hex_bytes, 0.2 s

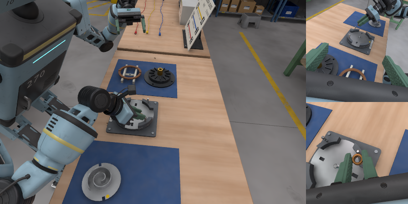R -17 520 466, 62 69 37, 51 0 -86, 20. L -79 373 862, 18 36 -91, -98 4 -18, 110. Camera 606, 4 70 72, 100 -6 0

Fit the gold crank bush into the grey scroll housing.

7FC5EB84E8437FF7BEFFF800800800800800800000
